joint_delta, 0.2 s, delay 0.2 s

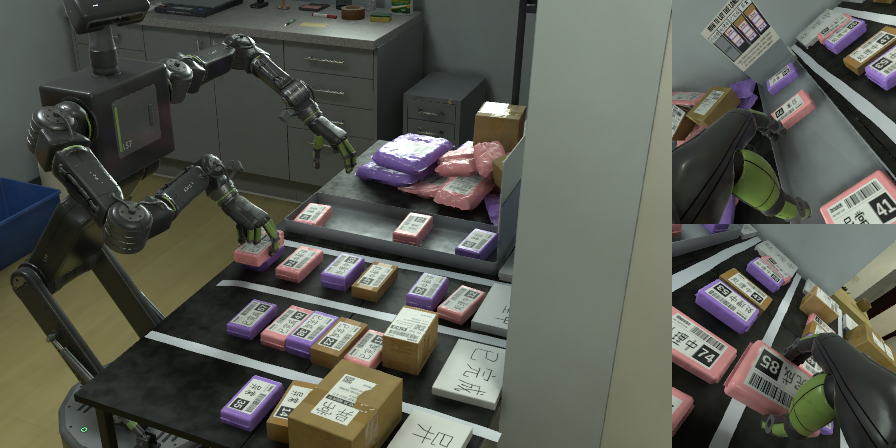R joints 63 21 -87 116 23 -95 89, 429 1 123, 7 1 -100, 100 3 7, 64, tips 15 8 124, 24 87 126, 6 87 125, -10 41 57, -22 41 51. L joints 63 93 -76 121 55 -44 44, 427 407 181, 8 1 -100, -100 -2 -8, 85, tips 15 3 124, 24 -96 126, 7 -97 125, -10 -40 66, -22 -39 60. Torso joints 413. Base. Camera 1416 -1481 1073, -41 79 -45, 89 45 -2

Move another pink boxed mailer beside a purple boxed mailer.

R446670457591427582510485t502535494i499483499m500483497r500502499l500500499 L500500500499500501499501t500501500i500500500m500499500r500500500l500500500 B500500500
